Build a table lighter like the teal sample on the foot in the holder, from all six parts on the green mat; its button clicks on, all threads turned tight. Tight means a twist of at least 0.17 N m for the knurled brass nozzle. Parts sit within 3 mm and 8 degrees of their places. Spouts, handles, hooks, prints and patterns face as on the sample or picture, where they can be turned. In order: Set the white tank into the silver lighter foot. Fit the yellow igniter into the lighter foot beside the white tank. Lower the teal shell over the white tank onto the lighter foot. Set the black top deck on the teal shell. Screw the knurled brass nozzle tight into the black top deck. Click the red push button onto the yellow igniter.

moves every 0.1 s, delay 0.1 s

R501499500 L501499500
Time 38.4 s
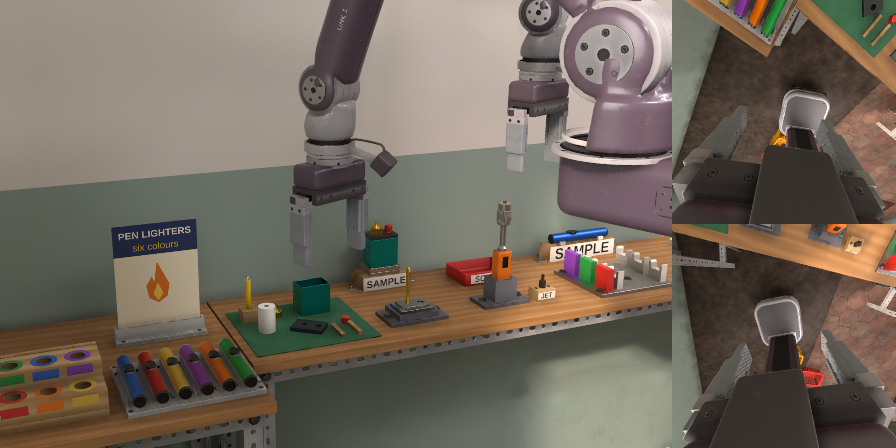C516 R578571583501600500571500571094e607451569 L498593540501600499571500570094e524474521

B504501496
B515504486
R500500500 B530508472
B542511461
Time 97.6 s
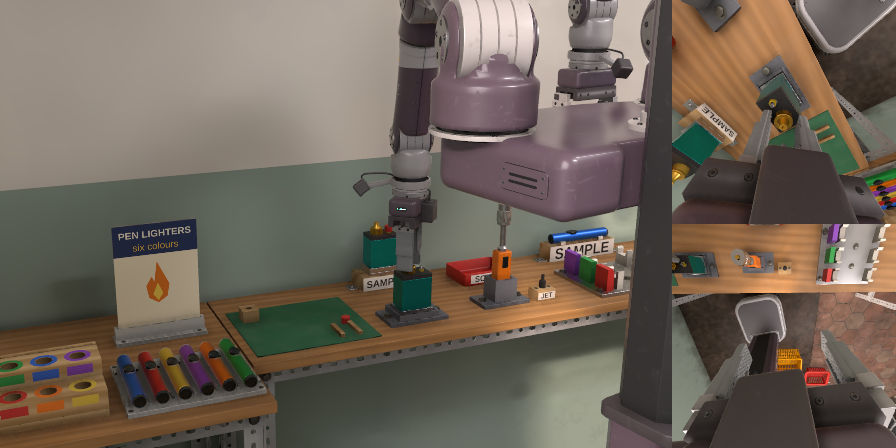C516 R607570621500600499584500554094e615449596 L532624619500600499471499404033e536504588

L500499499500452500500
L500499499500452500500
L500499498500453500500
L500499498500454500500
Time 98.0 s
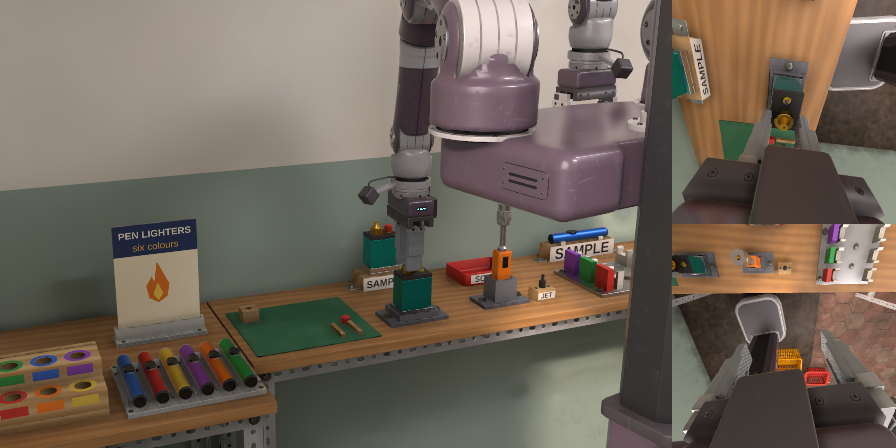C516 R607570621500600499584500554094e615449596 L532624619500600499541500409033e536504588

L500499499500455500500
L500500499500459500500
L500501499500470500500
L499503499501482499500
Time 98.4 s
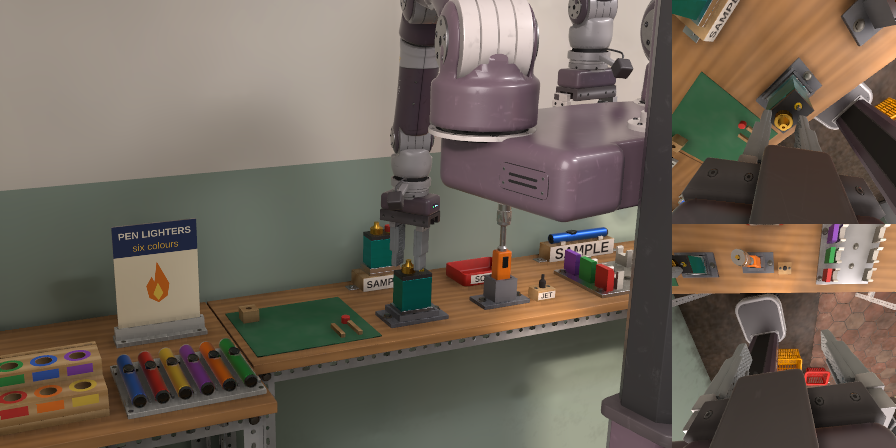C516 R607570621500600499584500554094e615449596 L532624619499600499588500453033e536505588

L499502499501492499500
L500500499500498500500
hold
L500499499500500500479
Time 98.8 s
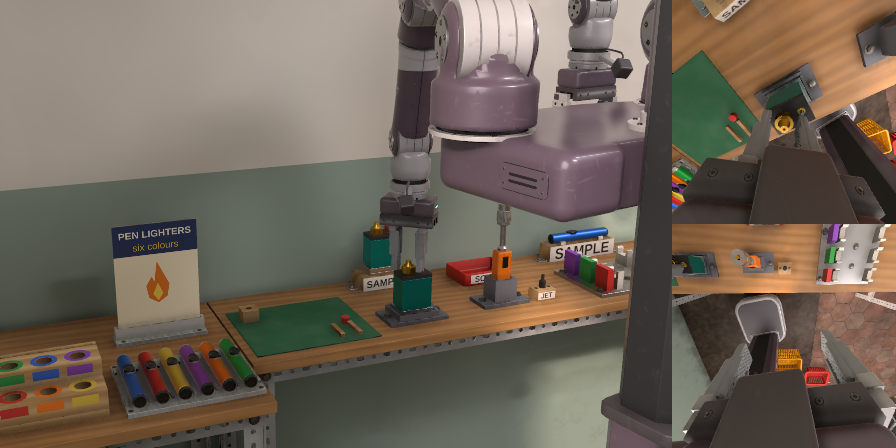C516 R607570621500600499584500554094e615449596 L532625619500600499595500468033e536506588

hold
hold
hold
L500499499500504500500
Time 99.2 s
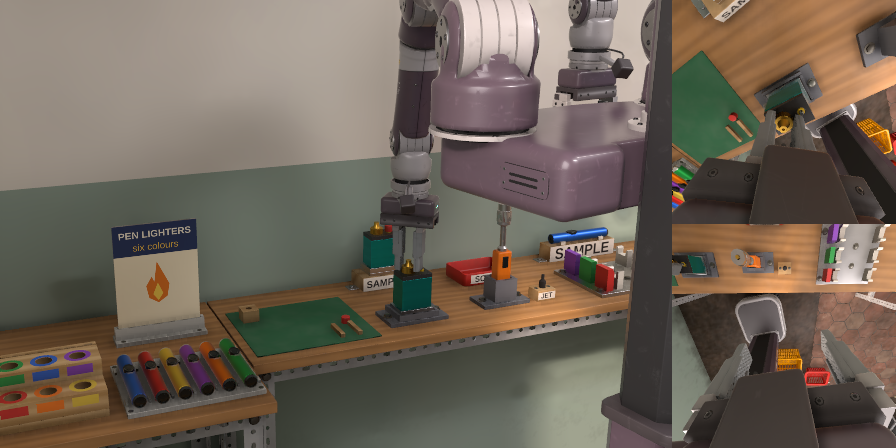C516 R607570621500600499584500554094e615449596 L532625619500600499595500468023e536506588

L500499499500521500500
L500499499500538500500
L500499499500547500500
Re500500499 L500499499500549500500e499498503
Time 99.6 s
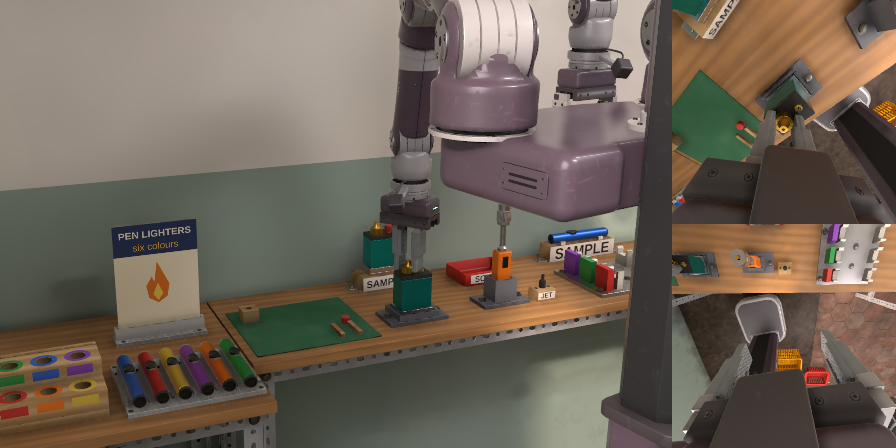C516 R607570621500600499584500554094e614449596 L532625619500600499576500435023e536506588

L500499499500550500500
L500499499500549500500
L500499499500547500500
L500499499500542500500
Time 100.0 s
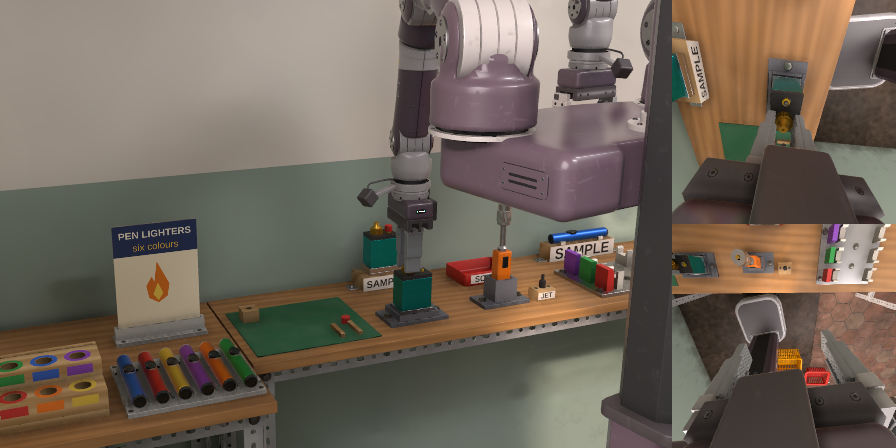C516 R607570621500600499584500554094e615449595 L532625619500600499514499401023e536505589

L500499499500527500500
hold
L500499499501503500500
hold
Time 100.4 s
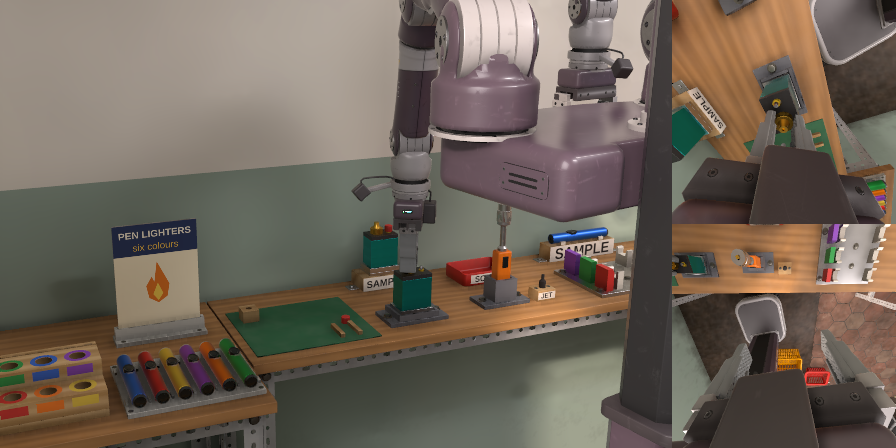C516 R607570621500600499584500554094e615449595 L532625619500600499483499402023e536505589

hold
L499499499500509500500
L499499499500516500500
L500499499500512500500
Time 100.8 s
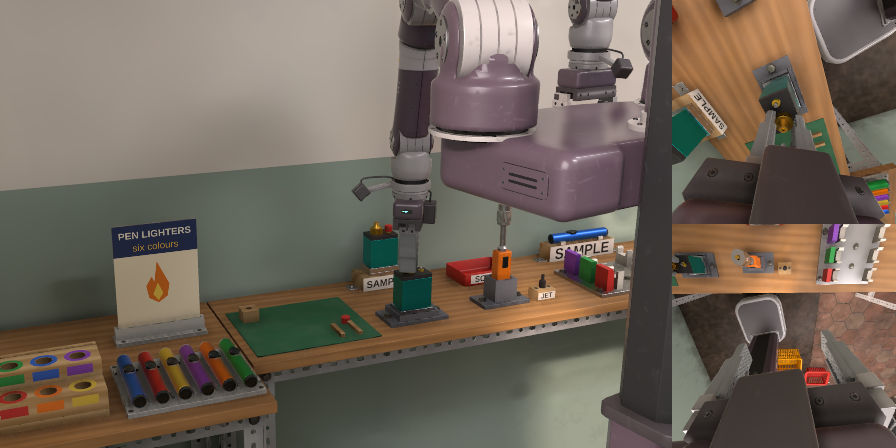C516 R607570621500600499584500554094e615449595 L531625619500600499474499403024e536505589

hold
hold
L500499499500501500511
hold
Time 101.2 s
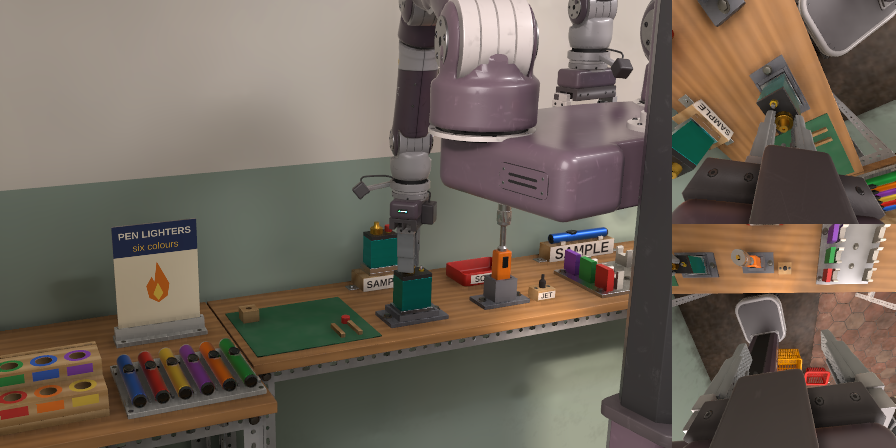C516 R607570621500600499584500554094e615449595 L531625619500600499468499405024e536505589

hold
hold
L500498498
L500492498
L498485498
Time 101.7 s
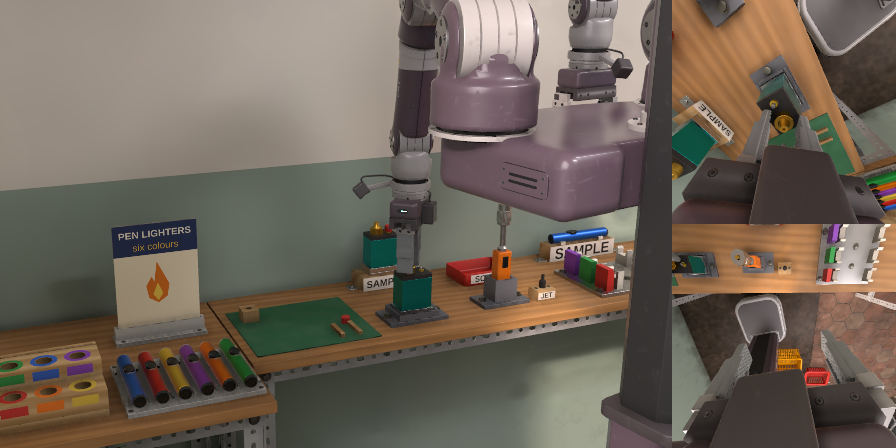C516 R607570621500600499584500554094e615449595 L532625619500600499467499406035e536504589

L488481496500499500500
L476483493500497500500
L466499490500495500500
L459517488500493500497
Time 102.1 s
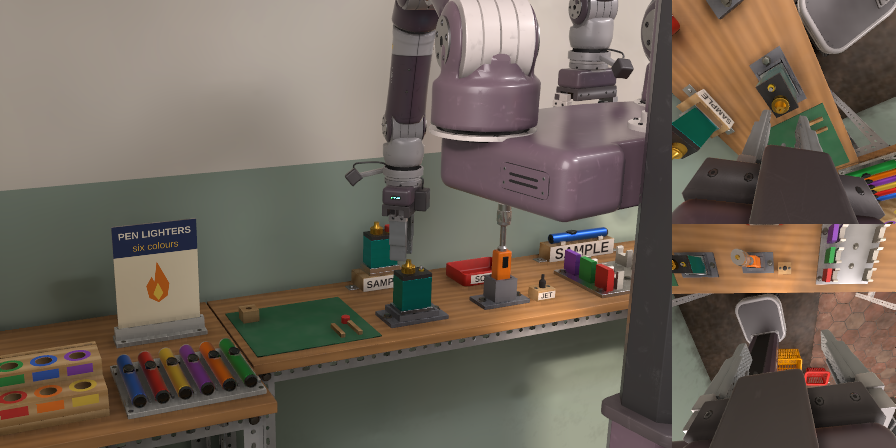C516 R607570621500600499584500554094e615449595 L525618617500600499470499405035e529499587

L459529488500492500500
L463534490501491501500
L471536492501492501500
L479534493500494501500
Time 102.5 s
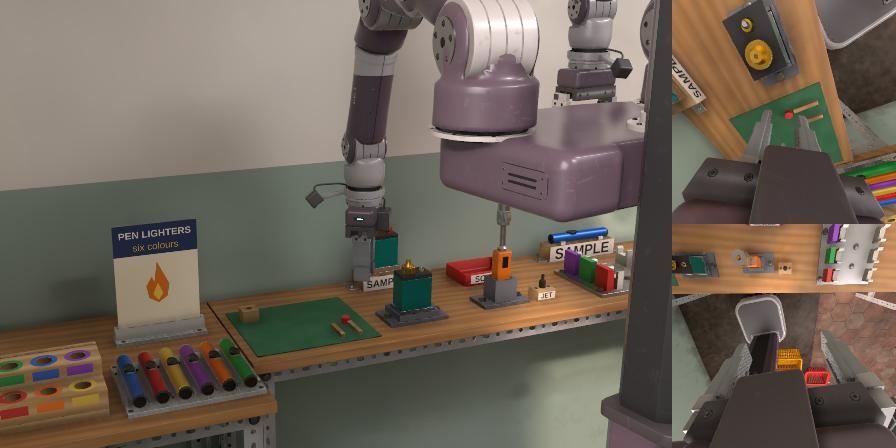C516 R606570621500600499584500554094e615449595 L510629613501600499480499402032e520509586

L487527496500496501500
L494518498
L499509499501499500500
hold
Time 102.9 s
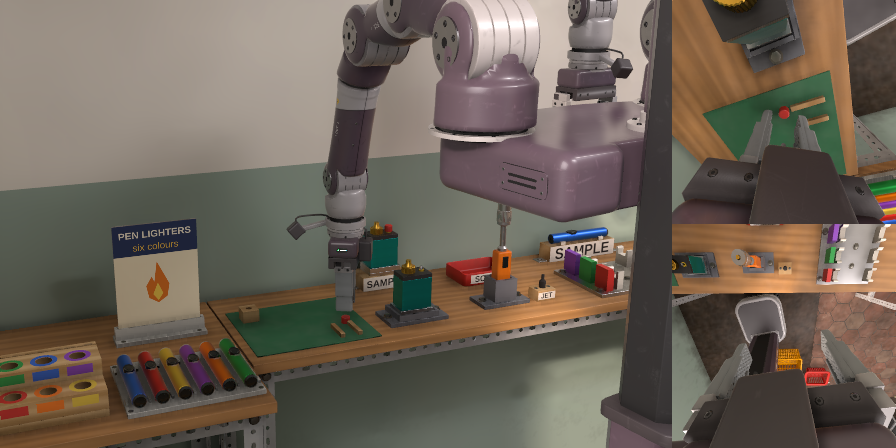C516 R606570621500600499584500554094e615449595 L504641612500600499487499401032e515520585

hold
hold
L500503499
L500506499500500501500
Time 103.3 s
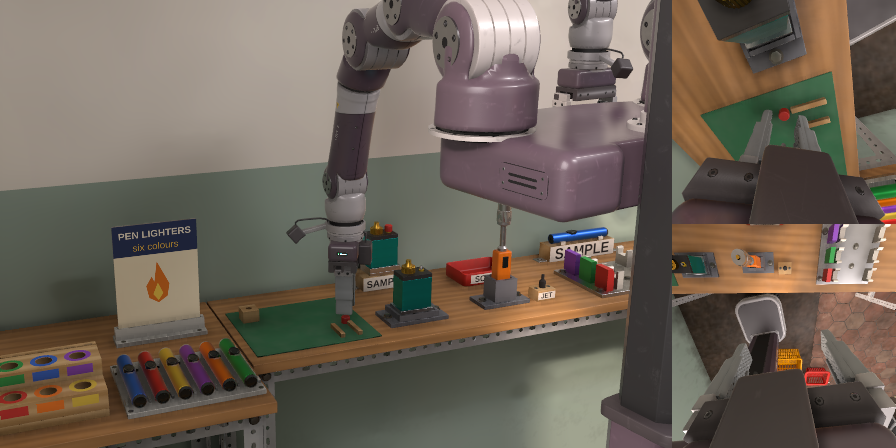C516 R607570621500600499584500554094e615449595 L504643612500600499487499401032e515522585

L500507498
L500506499
L500505499
L500503499
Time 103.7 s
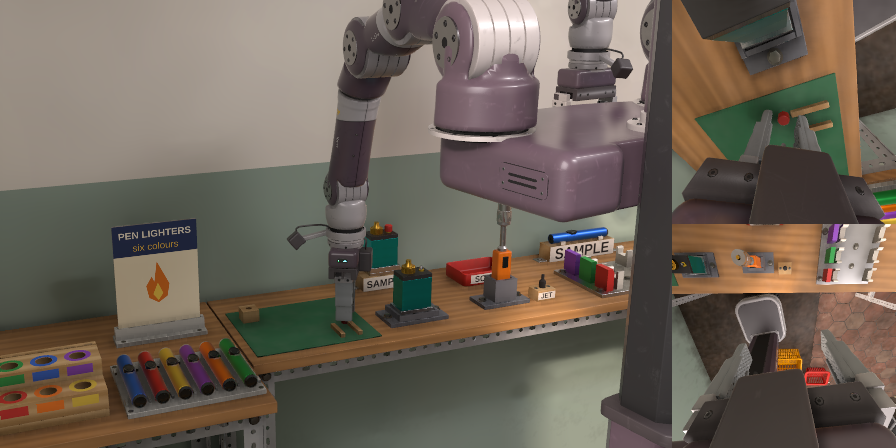C516 R606570621500600499584500554094e615449595 L503645612500600499487499401032e516524585

hold
hold
L501499499500500500475
hold
hold
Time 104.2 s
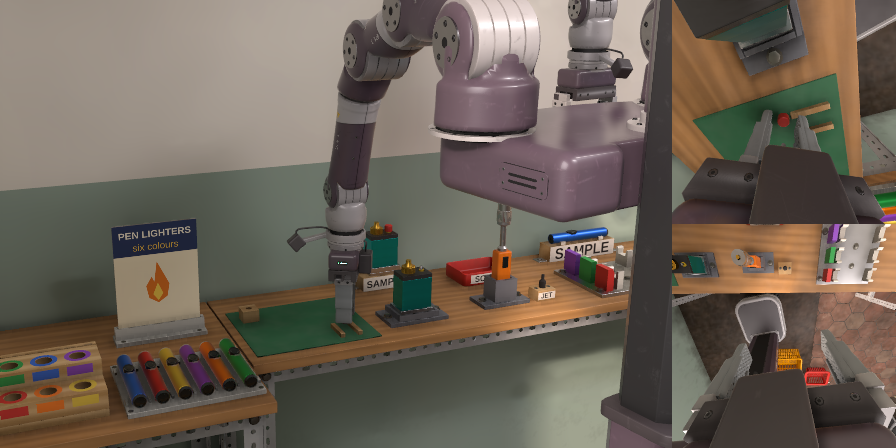C516 R606570621500600499584500554094e615449595 L504646611500600499487499401014e516525585

hold
L500498499
L500492499
L501485500
L506475501500497500500
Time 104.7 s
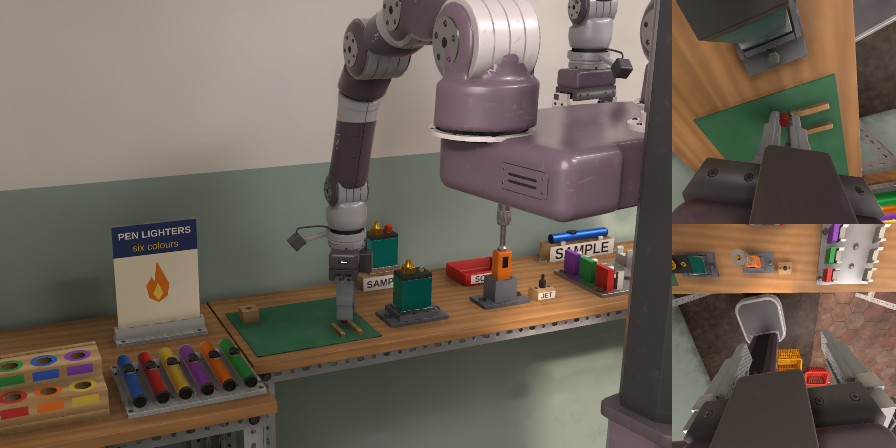C516 R606570621500600499584500554094e615449595 L504644612500600499487499401014e516522585

L513467502500493500500
L522462505500489499500
L529462507500486499500
L533465508499485499500
